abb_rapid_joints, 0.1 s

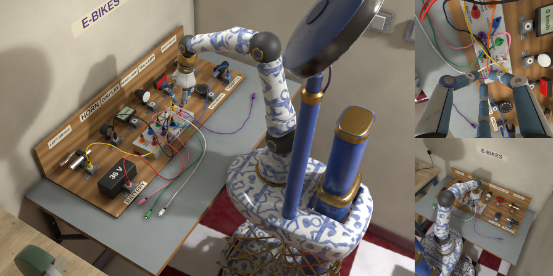R joints 16 12 11 106 7 57 36, 494 -13 172, 11 13 -98, 71 -71 -1, 21, tips 0 -18 147, 16 9 146, -16 9 147. Torso joints 505. Base. Camera -342 1078 1387, 38 -58 -72, -84 -54 -1
MoveAbsJ [16.0,11.9,11.0,106.0,7.0,56.7,36.0], vmax, fine, tool0;
g_MoveTo 20.7;
Set_thumb [0.0,-18.0,146.8];
Set_index [15.9,9.4,146.5];
Set_middle [-16.2,9.3,146.7];
Set_torso [505.0];
Set_base [0.0,0.0,0.0];

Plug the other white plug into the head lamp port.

MoveAbsJ [10.9,8.7,12.2,110.7,8.9,55.8,51.4], vmax, fine, tool0;
g_MoveTo 20.6;
Set_thumb [0.0,-17.8,146.7];
Set_index [16.4,9.1,146.3];
Set_middle [-16.9,9.5,146.7];
